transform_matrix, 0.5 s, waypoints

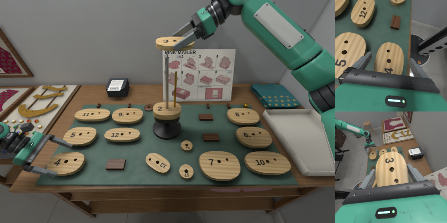R 665 -28 1220, 0 82 -57, 100 1 1, 90. L 420 413 867, -1 -71 -70, -100 -3 4, 110. Base. Head 0 44. Camera 137 2 1397, 72 0 -70, 0 -100 0
right matrix: -0.015 1.000 0.003 0.665 0.566 0.006 0.824 -0.028 0.824 0.014 -0.566 1.220; gripper: 0.090
left matrix: 0.055 -0.998 -0.006 0.420 -0.703 -0.035 -0.710 0.413 0.709 0.043 -0.704 0.867; gripper: 0.110
base: 0.000 0.000 0.000
head: 0.003 0.766

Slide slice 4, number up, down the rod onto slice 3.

right matrix: -0.014 1.000 0.002 0.619 0.566 0.006 0.824 -0.001 0.824 0.013 -0.566 1.194; gripper: 0.080
left matrix: 0.059 -0.998 -0.004 0.419 -0.706 -0.039 -0.707 0.413 0.706 0.044 -0.707 0.840
head: 0.006 0.767
